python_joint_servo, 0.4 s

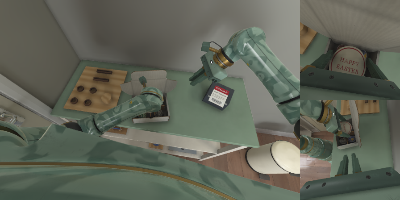R joints 55 25 -53 83 116 -106 -30, 469 -70 229, -16 50 -85, 95 32 1, 12. L joints 17 15 -50 106 32 -117 109, 404 111 95, 45 18 -87, 36 -93 -1, 102. Torso joints 485. Base. Head 15 60. Camera 91 16 665, 48 13 -87, 26 -97 0
right.servo_j([0.962, 0.428, -0.926, 1.442, 2.020, -1.858, -0.517])
right.gripper.move(0.012)
left.servo_j([0.300, 0.253, -0.877, 1.849, 0.563, -2.046, 1.910])
left.gripper.move(0.102)
torso.move(0.485)
base.move(0.000, 0.000, 0.000)
head.move(0.260, 1.048)

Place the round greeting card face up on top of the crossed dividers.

right.servo_j([0.961, 0.428, -0.925, 1.442, 2.021, -1.858, -0.518])
left.servo_j([0.318, 0.236, -0.891, 1.818, 0.546, -2.017, 1.902])
